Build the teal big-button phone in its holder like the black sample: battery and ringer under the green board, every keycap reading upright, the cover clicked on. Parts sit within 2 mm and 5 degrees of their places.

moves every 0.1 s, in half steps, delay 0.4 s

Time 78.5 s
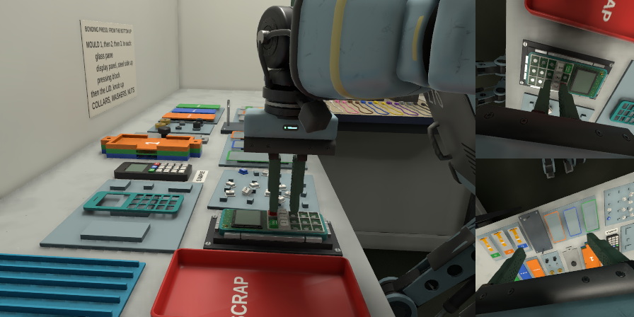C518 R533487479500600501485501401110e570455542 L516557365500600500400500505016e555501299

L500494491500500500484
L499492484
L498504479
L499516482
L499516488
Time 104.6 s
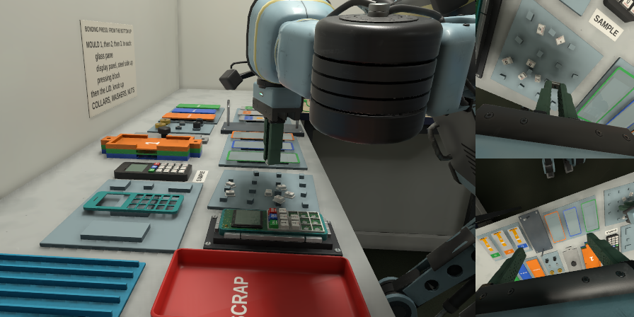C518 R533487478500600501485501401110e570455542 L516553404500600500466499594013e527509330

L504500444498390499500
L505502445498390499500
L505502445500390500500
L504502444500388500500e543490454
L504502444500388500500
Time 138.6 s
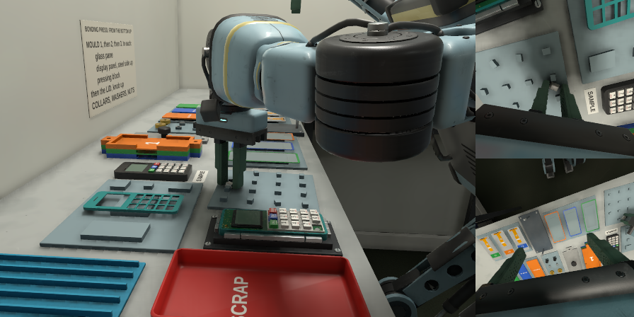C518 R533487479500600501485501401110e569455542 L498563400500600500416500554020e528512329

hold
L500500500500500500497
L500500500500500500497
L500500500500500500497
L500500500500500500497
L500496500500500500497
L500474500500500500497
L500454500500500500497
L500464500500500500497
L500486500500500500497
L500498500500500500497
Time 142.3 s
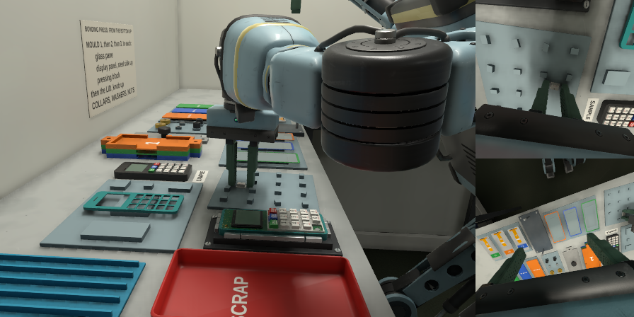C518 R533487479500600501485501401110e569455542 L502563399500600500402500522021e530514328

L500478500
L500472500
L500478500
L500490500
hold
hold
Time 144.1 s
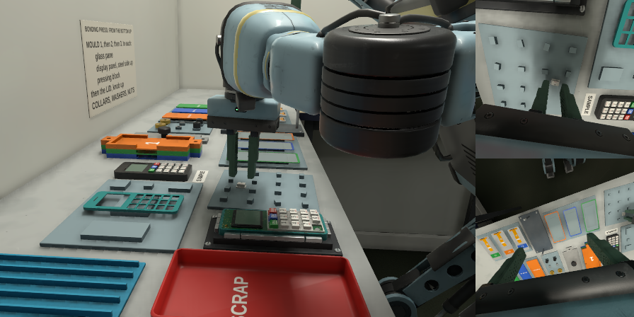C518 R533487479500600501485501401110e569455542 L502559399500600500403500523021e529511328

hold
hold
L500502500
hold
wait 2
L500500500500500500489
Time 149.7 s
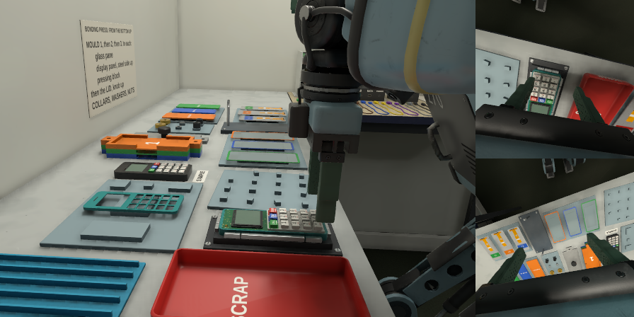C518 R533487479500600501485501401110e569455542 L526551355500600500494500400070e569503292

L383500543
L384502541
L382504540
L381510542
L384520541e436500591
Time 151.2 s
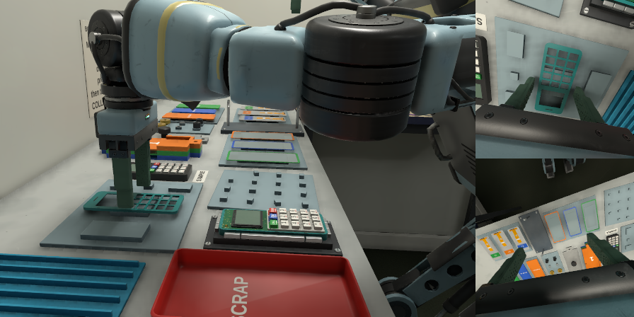C518 R533487479500600501485501401110e569455542 L463559377501600499494499400070e526509333

hold
hold
L500500500500500500479
hold
hold
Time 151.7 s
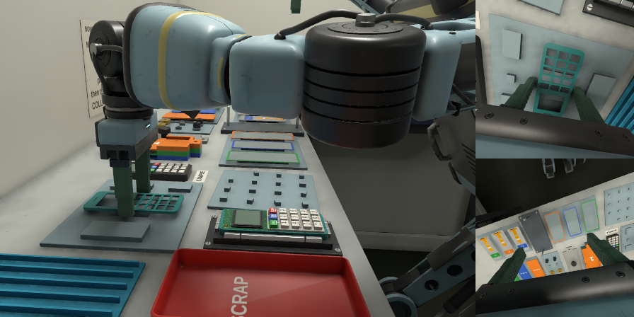C518 R533487479500600501485501401110e569455542 L463562377500600499495499400070e526511333

hold
L498498499
L498486499
L504474500
L528464491
L558462480
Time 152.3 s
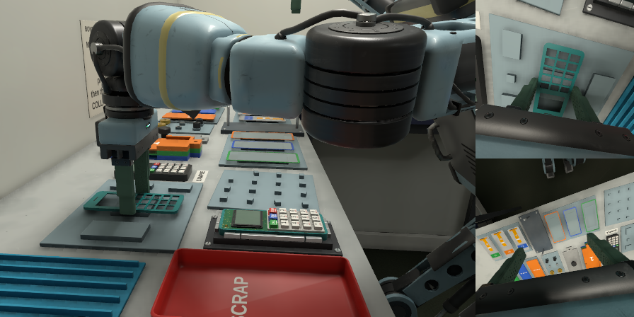C518 R533487479500600501485501401110e569455542 L463562377500600499495499400059e526511333

L592470468e549490417
L620482461e563492406
L633492456e575494405
L633500456
L622504460
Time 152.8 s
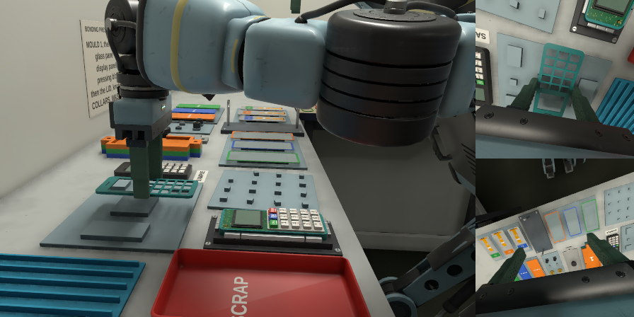C518 R533487479500600501485501401110e569455542 L471554374499600499495499400059e529508327

L604508466
L575510475
L544512485
L520516494
L507518499
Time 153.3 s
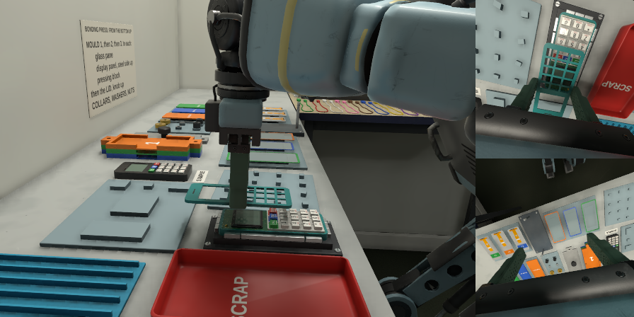C518 R533487479500600501485501401110e569455542 L504553363499600499495499400059e549507304

L501512498
hold
L500500500
hold
hold
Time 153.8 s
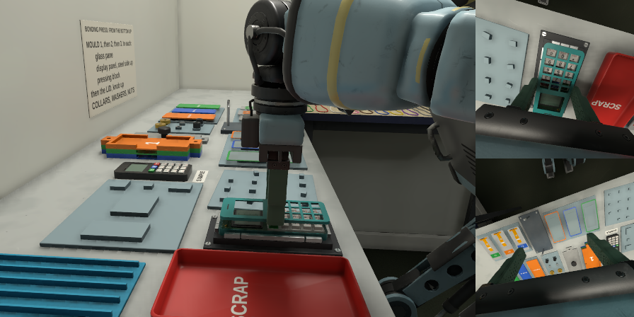C518 R533487479500600501485501401110e569455542 L513556360500600499495499400059e557507298

L497502501
L497504501
L498508499
L500508500
L500510500
L500510500
hold
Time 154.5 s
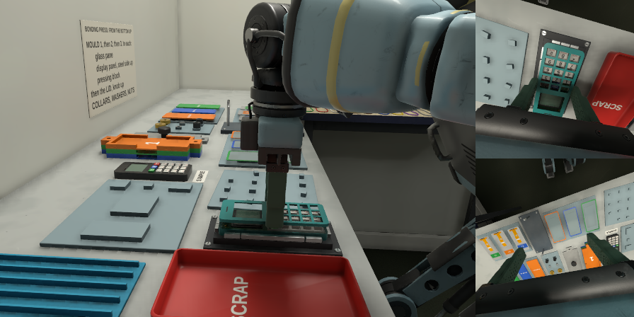C518 R533487479500600501485501401110e569455542 L512557360500600500495500400059e557507298

hold
L500506500
L500508500
L500512500
L500516500
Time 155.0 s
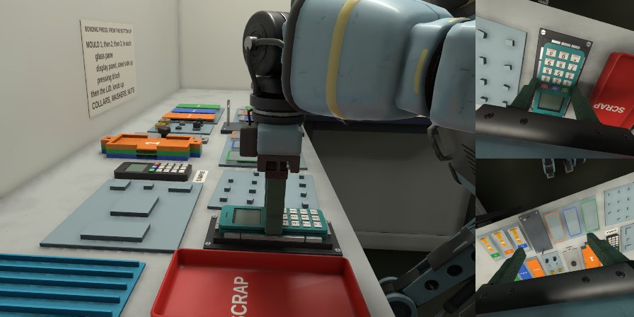C518 R533487479500600501485501401110e569455542 L512559360500600500495500400059e557508298

L500518500
L500522500
L500524500
L500526500
hold
L500524500
L500516500
L500506500
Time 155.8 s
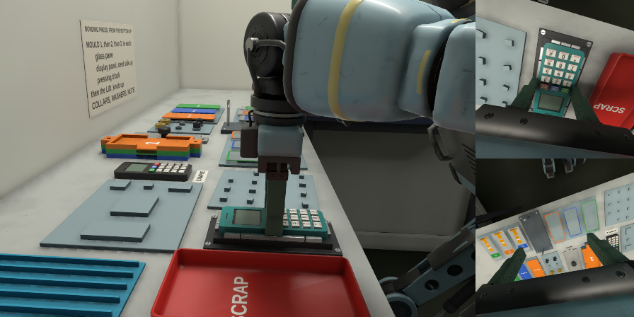C518 R533487479500600501485501401110e569455542 L512559360500600499495499400059e557508298

L500504500
hold
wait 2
L500500500500500500500
hold
hold
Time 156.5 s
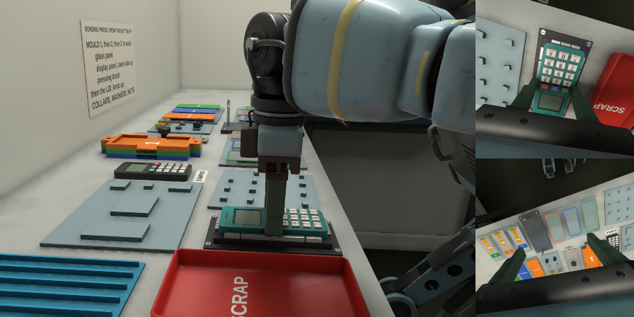C518 R533487479500600501485501401110e569455542 L512559360500600500495499400059e557508298

hold
L500500500500500500526
hold
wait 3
L500492500
L500478500
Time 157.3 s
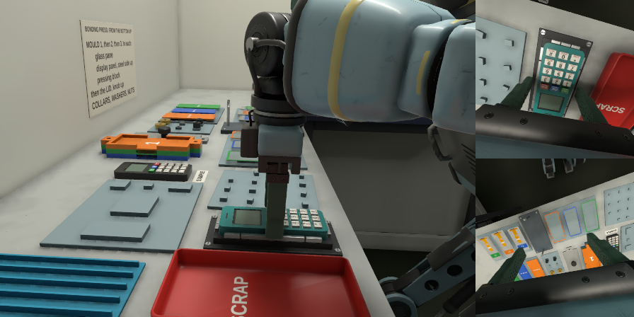C518 R533487479500600501485501401110e569455542 L512559360500600500495500400084e557508298

L505450504
L514422509
L523408513
L530408516
L533424520
L531444519
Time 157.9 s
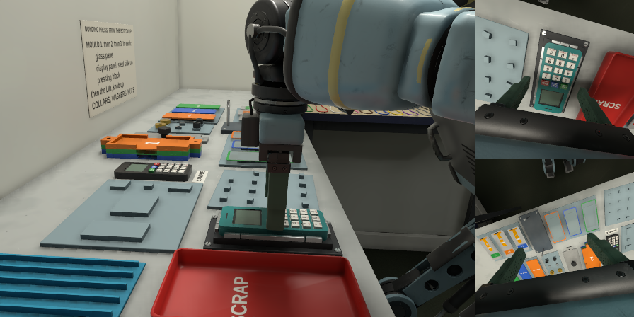C518 R533487478500600501485501401110e569455542 L513554360500600500495500400085e557507298

L519468511
L507488503
hold
hold
hold
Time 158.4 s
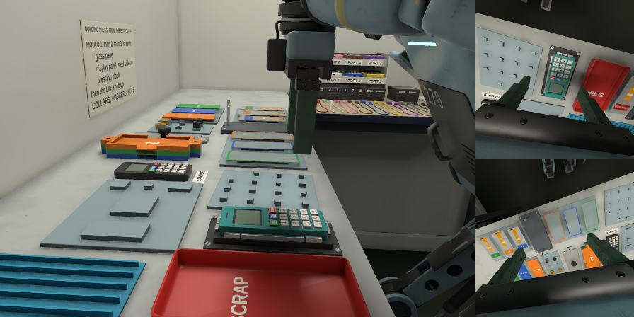C518 R533487479500600501485501401110e569455542 L520532365499600500495500400085e554501300

hold
hold
hold
hold
hold
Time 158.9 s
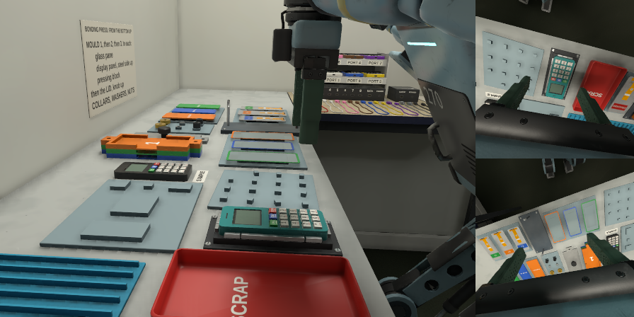C518 R533487479500600501485501401110e569455542 L521531365500600500495500400085e553501300

hold
hold
hold
hold
hold
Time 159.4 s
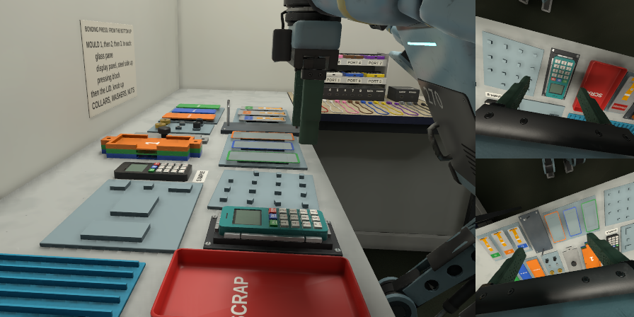C518 R533487479500600501485501401110e569455542 L521531365500600500495500400085e553501300

done
